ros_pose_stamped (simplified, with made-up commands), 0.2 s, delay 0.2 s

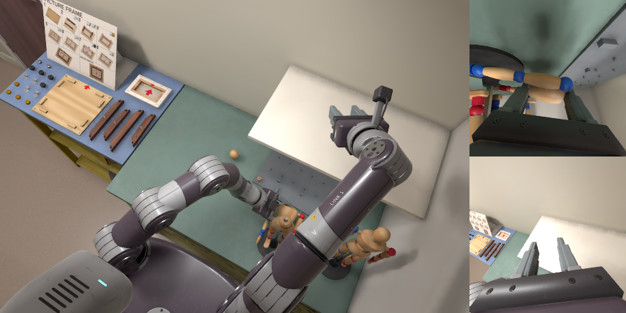R 536 -188 662, 71 41 -57, 50 -86 0, 38. L 461 -160 69, 19 -72 -67, 97 2 26, 66. Base. Camera 55 -173 1284, 39 21 -90, 49 -87 0
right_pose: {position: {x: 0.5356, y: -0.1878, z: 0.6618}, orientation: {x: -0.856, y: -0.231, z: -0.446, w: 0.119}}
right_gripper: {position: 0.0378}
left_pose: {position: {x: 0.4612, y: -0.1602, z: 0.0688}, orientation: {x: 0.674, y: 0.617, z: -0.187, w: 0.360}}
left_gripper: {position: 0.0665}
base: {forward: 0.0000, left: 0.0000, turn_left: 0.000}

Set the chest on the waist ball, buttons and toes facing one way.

right_pose: {position: {x: 0.5351, y: -0.1878, z: 0.6621}, orientation: {x: -0.856, y: -0.231, z: -0.446, w: 0.119}}
left_pose: {position: {x: 0.4945, y: -0.1424, z: 0.1006}, orientation: {x: 0.649, y: 0.627, z: -0.099, w: 0.421}}
left_gripper: {position: 0.0565}
